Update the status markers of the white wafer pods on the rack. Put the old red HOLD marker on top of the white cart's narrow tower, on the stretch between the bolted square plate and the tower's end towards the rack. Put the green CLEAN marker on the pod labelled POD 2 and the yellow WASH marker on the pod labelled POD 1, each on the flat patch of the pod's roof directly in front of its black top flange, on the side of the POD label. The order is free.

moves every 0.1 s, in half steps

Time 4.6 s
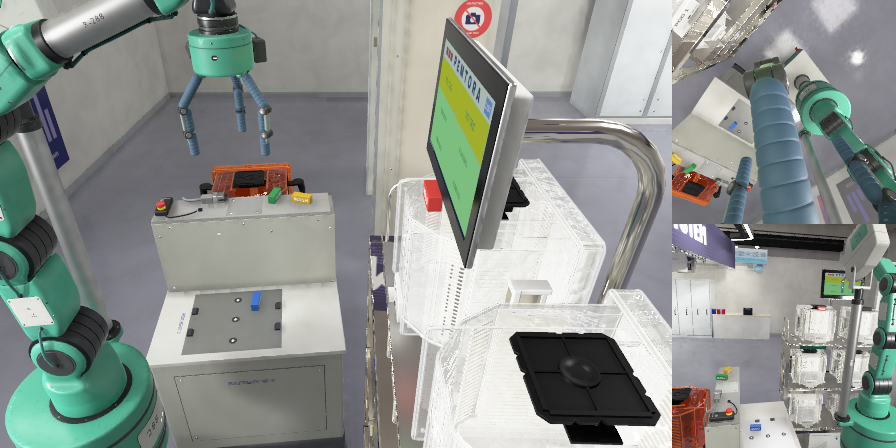C532 R455586456500600500497500400128e341571455

hold
R499506512
R497516530
R498528553500498497500
R496540572498498496500
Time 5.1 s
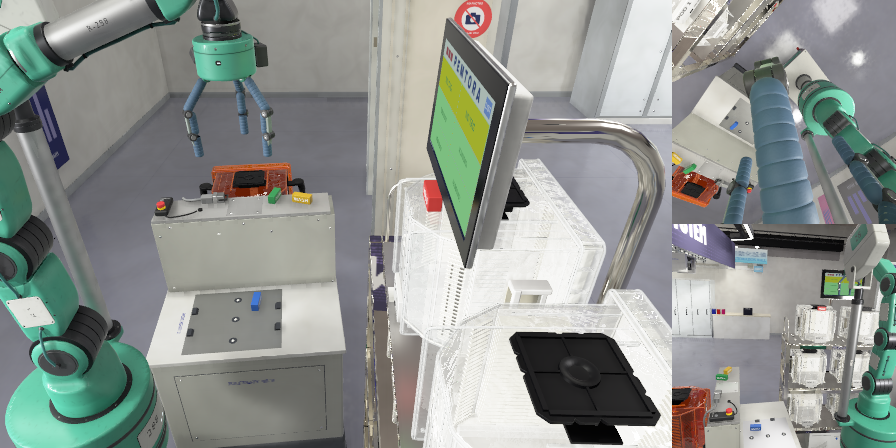C532 R455590462501600499498499400128e339571455

R494546585499498494500
R492550594502498494500
R494554598502498494500
R494554598500496493500
R495554601500496493500
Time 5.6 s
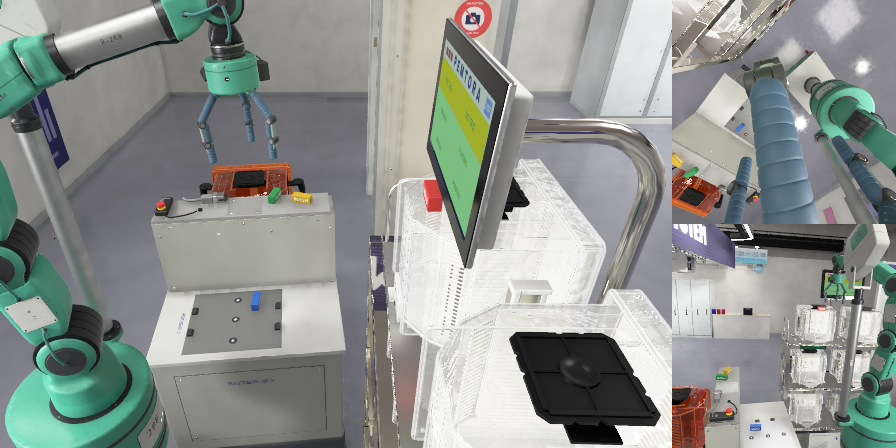C532 R453605490507600497500497400128e334572452

R494554598502496494500
R494554598502496494500
R496554599500496493500
R495554601502496491500
R495554601502496491500
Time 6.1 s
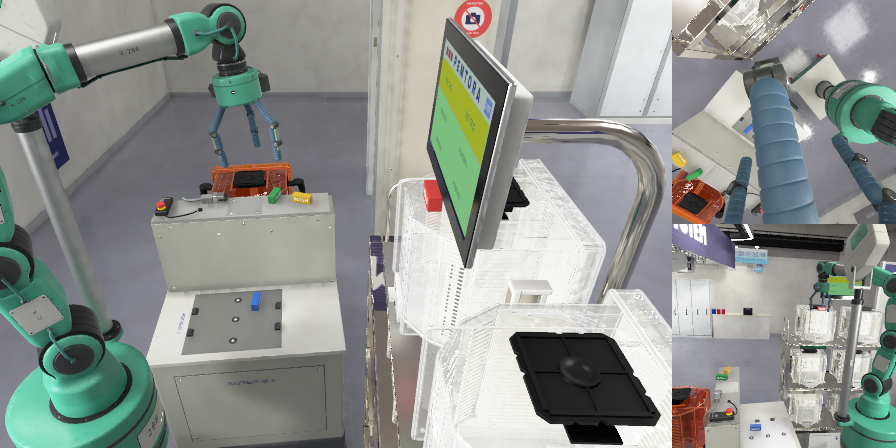C532 R452620517514599495503494400128e336572452

R494556598502496491500
R496554599500496493500
R496554599499496492500
R497556600500494490500
R495556601500494490500
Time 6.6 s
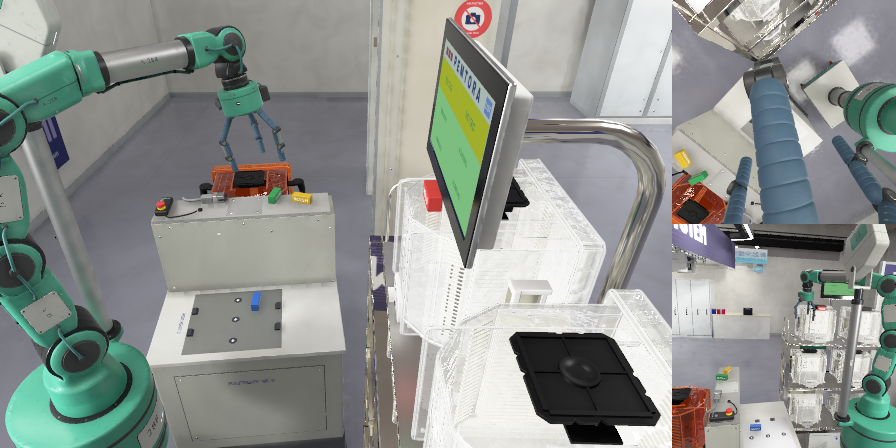C532 R450635543522597493506491401128e344573457

R494554598500496493500
R496554599500496493500
R496556599499494492500
R493554600498494489500
R495554601498496489500
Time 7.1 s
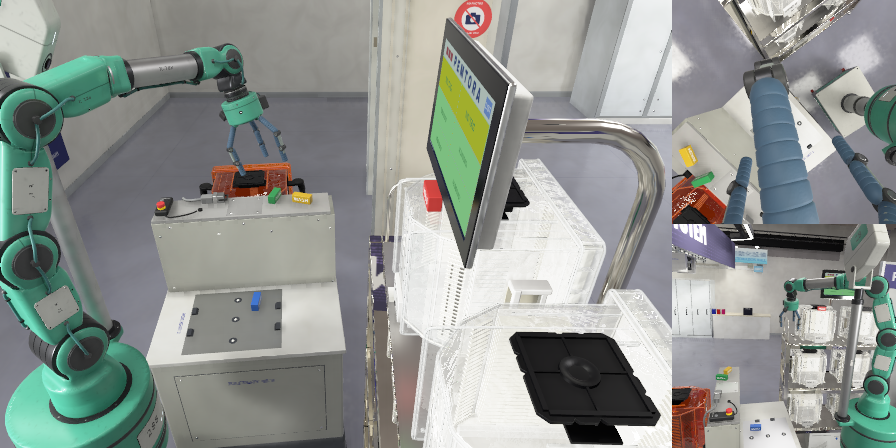C532 R449648567530595491509488401128e353575470

R496554599499496492500
R494554598499494492500
R494554598499494492500
R495556601498494489500
R495554601498496489500
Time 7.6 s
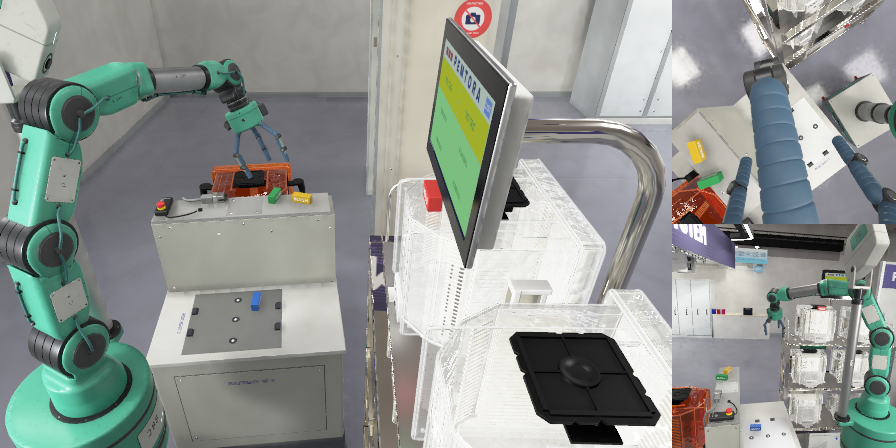C532 R447664597539591489512483402128e360580490

R493554600499496492500
R495554601499494492500
R495554601497494490500
R495552601497496490500
R493552602497496490500
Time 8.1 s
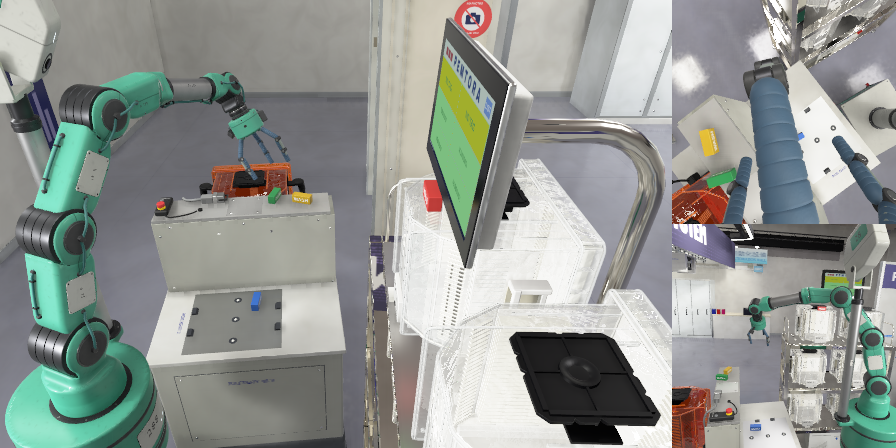C532 R445677621545588487513478403128e365590514

R495552601499496492500
R495550601499496492500
R495552601499494492500
R495554601499494492500
R493554600499496492500
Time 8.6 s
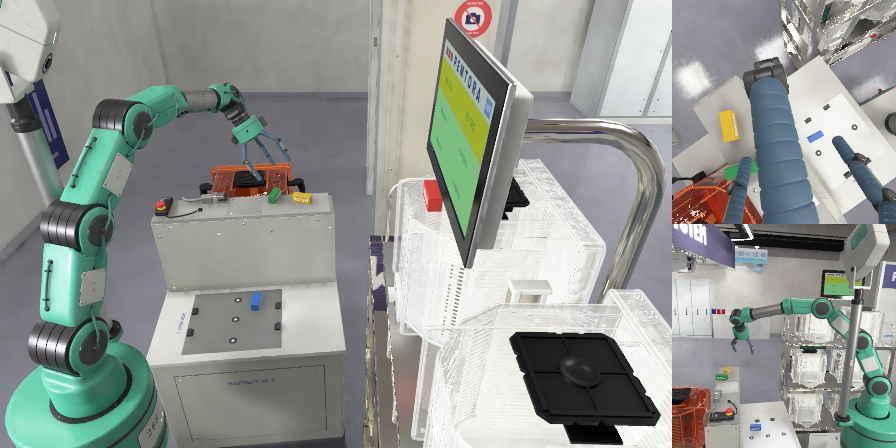C532 R443692651552584485515474405128e368606539

R496554599499496492500
R497558598498496493500
R495560596498496493500
R495564594499496492500
R497566588500496493500
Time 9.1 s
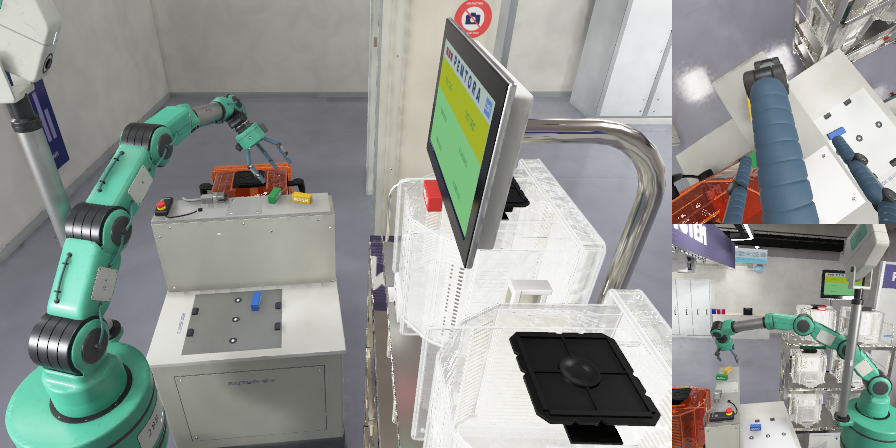C532 R442707674557581484515470406128e369631563

R497568578499498494500
R501572566499498494500
R502570547
R501556526
R502536511
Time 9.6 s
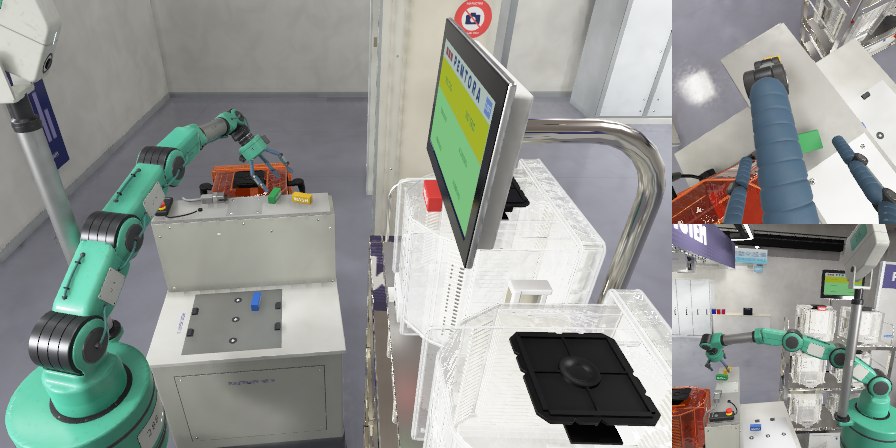C532 R441726689559579483515469406128e369654577

hold
hold
hold
hold
R487496498501498506500
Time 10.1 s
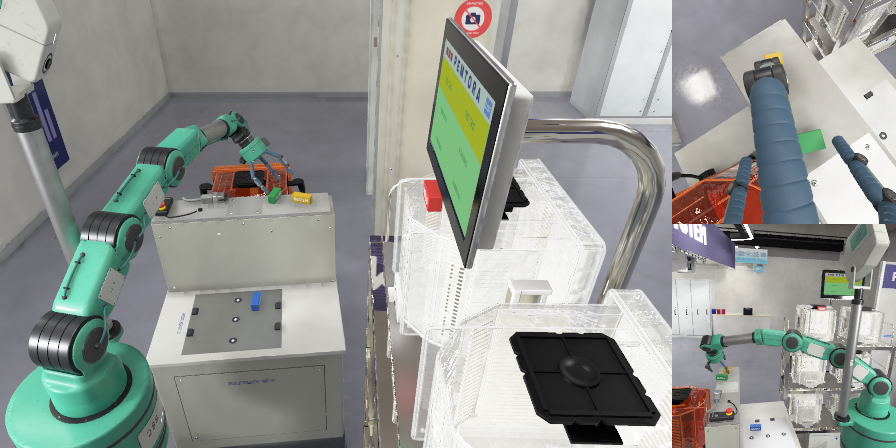C532 R441727690559579484516469406128e369655578

R474492495503498512500
R468488496505498514500
R472494497503498512500
R483498500501498508500
hold
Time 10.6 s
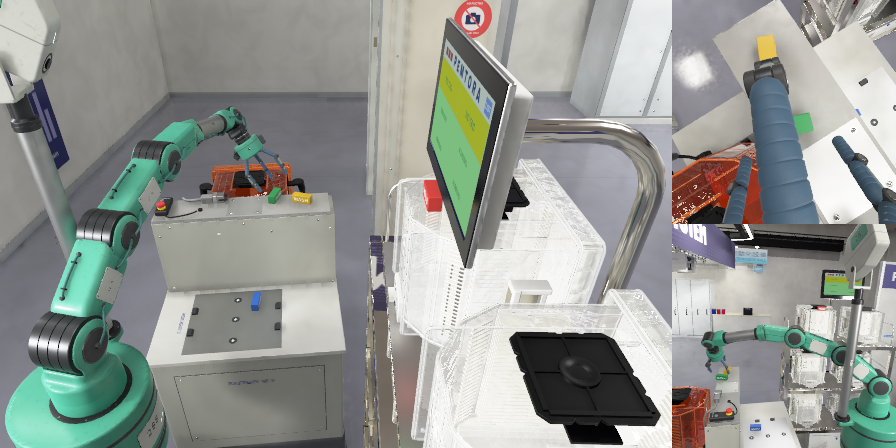C532 R435725689552584487520473406128e368648575

hold
hold
R507512498
R514528495
R519540494
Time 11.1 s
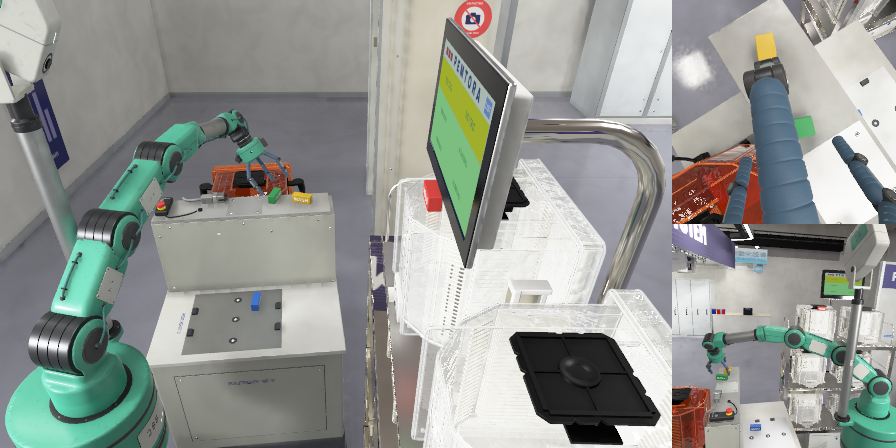C532 R437729688552585487520473406128e369649575

R519538494
R516532495
R514530495
R508522499
R506516499
